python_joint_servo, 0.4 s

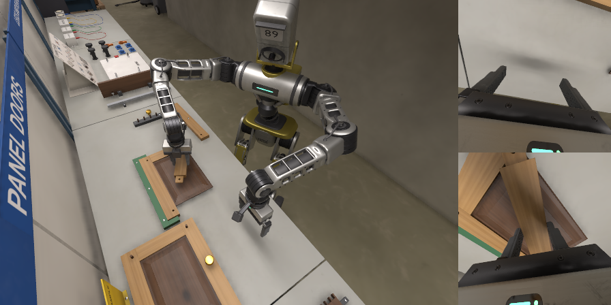R joints 103 44 -114 98 -83 74 19, 462 -214 73, 0 0 -100, -54 84 0, 49. L joints 102 25 -113 65 -72 80 8, 565 180 113, 0 0 -100, -46 -89 0, 110. Torso joints 413. Base. Camera 915 278 825, -59 -33 -73, -50 87 1
right.servo_j([1.800, 0.769, -1.998, 1.714, -1.441, 1.290, 0.325])
right.gripper.move(0.049)
left.servo_j([1.786, 0.434, -1.966, 1.127, -1.260, 1.388, 0.146])
left.gripper.move(0.110)
torso.move(0.413)
base.move(0.000, 0.000, 0.000)

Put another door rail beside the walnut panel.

right.servo_j([1.736, 0.469, -1.955, 1.445, -1.380, 1.287, 0.894])
right.gripper.move(0.039)
